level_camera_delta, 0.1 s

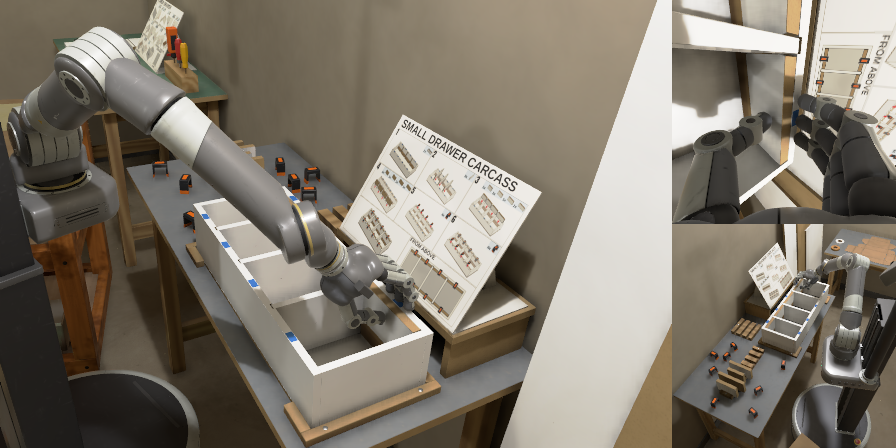R 129 693 904, 60 74 32, 65 -68 35, 32, tips 0 -29 176, 30 26 178, 0 26 179, -30 26 178. Base. Camera 835, 2 50 87, 100 -5 0

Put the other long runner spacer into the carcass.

R499488498497500507501t500500499i500500500m500500500r500500500 B500500500
